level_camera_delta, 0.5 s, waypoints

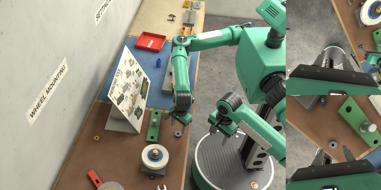R 182 1106 877, 0 100 1, -68 -1 73, 62. L 317 943 691, 0 100 0, -63 0 78, 54. Base. Camera 2056, 0 71 71, 100 0 0

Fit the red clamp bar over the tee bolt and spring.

R502552500 L500500500 B500500500
